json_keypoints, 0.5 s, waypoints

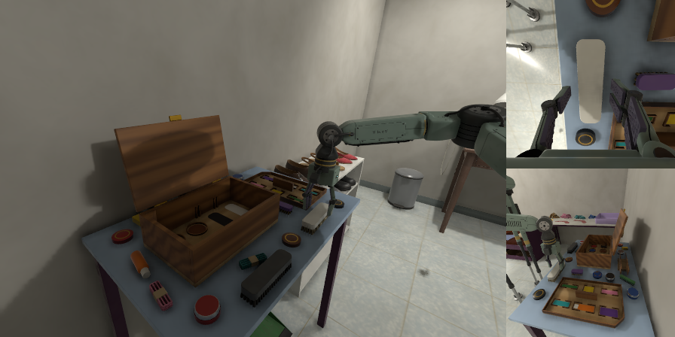R 734 56 60, -1 0 -100, 89 46 0, 66. Base. Camera 213 565 456, 83 -42 -36, -44 -90 3
{"arm": {"points": [734.3, 55.1, 180.4, 695.2, 35.8, 60.5, 771.8, 75.2, 60.2]}, "base": [0.0, 0.0, 0.000]}

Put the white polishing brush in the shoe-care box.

{"arm": {"points": [732.6, 55.6, 160.9, 694.7, 36.5, 40.7, 771.3, 75.9, 41.1]}}
